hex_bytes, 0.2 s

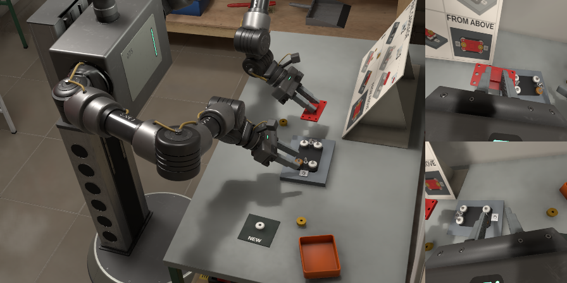R 103 1174 1172, 79 61 -5, -6 0 -100, 40. L 178 1149 1366, 73 58 -35, -43 0 -90, 23. Base. Camera 1268, -7 68 73, 99 10 0

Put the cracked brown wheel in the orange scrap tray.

7D86B78308467E67BDA2F7FC7857E37F080C80FD8C800800800
